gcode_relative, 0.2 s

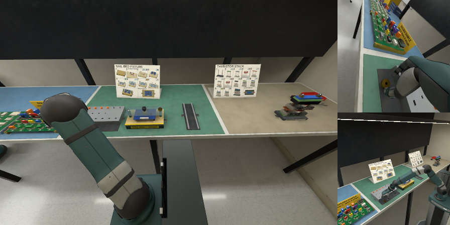R 541 -433 47, 0 0 -100, 72 -69 0, 22, tips 15 21 124, 15 73 126, 7 44 74. Base. Head -92 43. Camera -62 90 648, -2 -73 -68, -100 3 0

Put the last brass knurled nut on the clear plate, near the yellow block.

G91 G1 X-1.1 Y-1.0 Z-16.2 A0.0 B0.0 C0.0 S22.2
